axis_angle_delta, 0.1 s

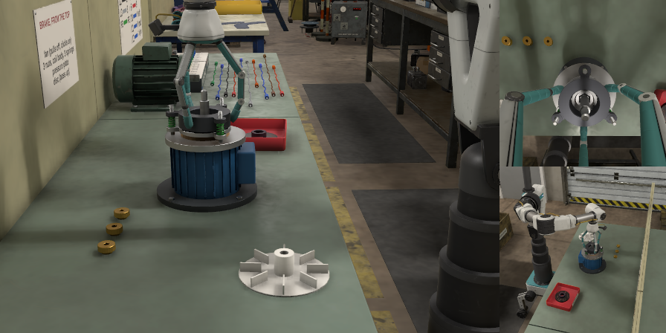R 502 -165 157, 0 0 -100, -49 -87 0, 93, tips 0 -49 198, 47 29 199, -46 29 199. Base. Camera 428 1027 466, -1 -95 -32, -100 1 -1

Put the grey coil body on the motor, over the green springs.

position: 0.0 0.0 -0.1; rotation: -0.43 -0.75 -0.51 0.1; gripper: 7.8; thumb: 0.0 2.1 -0.3; index: -3.0 -1.7 -0.5; middle: 3.0 -1.7 -0.5
base: 0.0 0.0 0.0
